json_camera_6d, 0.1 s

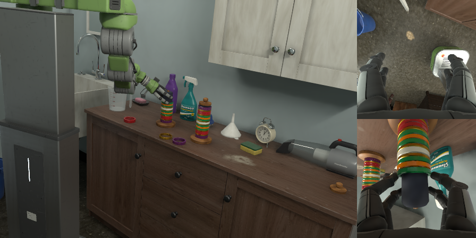R -58 -120 1896, 77 56 30, -12 -33 93, 66, tips 18 -45 147, 18 37 147, -18 31 146, -18 -32 146. L -776 -60 1844, -9 95 31, 92 20 -34, 126, tips 18 74 147, 18 -74 147, -18 -74 147, -18 74 147. Base. Camera 646, 9 -95 -31
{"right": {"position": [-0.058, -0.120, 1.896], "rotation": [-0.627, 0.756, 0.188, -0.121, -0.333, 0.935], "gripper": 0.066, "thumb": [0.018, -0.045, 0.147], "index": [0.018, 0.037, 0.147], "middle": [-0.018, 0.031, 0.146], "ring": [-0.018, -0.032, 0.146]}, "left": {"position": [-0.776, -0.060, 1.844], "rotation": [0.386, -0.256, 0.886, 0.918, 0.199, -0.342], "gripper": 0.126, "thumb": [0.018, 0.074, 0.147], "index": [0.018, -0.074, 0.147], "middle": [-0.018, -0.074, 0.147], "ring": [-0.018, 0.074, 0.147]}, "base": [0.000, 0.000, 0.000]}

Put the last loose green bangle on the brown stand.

{"right": {"position": [-0.058, -0.121, 1.896], "rotation": [-0.628, 0.755, 0.187, -0.122, -0.334, 0.935], "gripper": 0.051, "thumb": [0.018, -0.041, 0.146], "index": [0.018, 0.033, 0.147], "middle": [-0.018, 0.032, 0.146], "ring": [-0.018, -0.030, 0.146]}, "left": {"position": [-0.776, -0.060, 1.844], "rotation": [0.386, -0.257, 0.886, 0.918, 0.200, -0.342], "gripper": 0.126, "thumb": [0.018, 0.074, 0.147], "index": [0.018, -0.074, 0.147], "middle": [-0.018, -0.074, 0.147], "ring": [-0.018, 0.074, 0.147]}, "base": [0.000, 0.000, 0.000]}
